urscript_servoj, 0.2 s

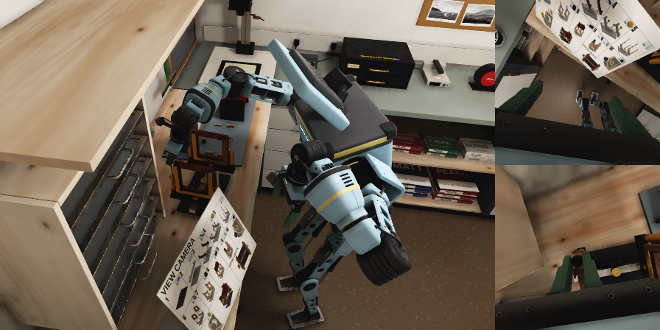R joints 125 11 -101 67 88 -87 81, 621 -87 262, 33 -16 -93, -44 -90 0, 18. L joints 143 69 -83 132 115 -104 67, 317 289 353, 26 0 -97, 0 -100 0, 110. Torso joints 480. Base. Camera 592 953 1175, -18 -71 -68, -98 22 3
servoj([2.1757, 0.1917, -1.7584, 1.1679, 1.5422, -1.5223, 1.4104]) # right
rq_move(214) # right
servoj([2.4927, 1.1962, -1.4500, 2.3084, 2.0011, -1.8158, 1.1739]) # left
rq_move(0) # left
set_torso([0.480])
set_base([0.000, 0.000, 0.0000])

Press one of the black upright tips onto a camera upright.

servoj([2.1659, 0.1938, -1.7608, 1.1734, 1.5351, -1.5152, 1.4158]) # right
rq_move(254) # right
set_base([0.000, 0.000, -0.0001])
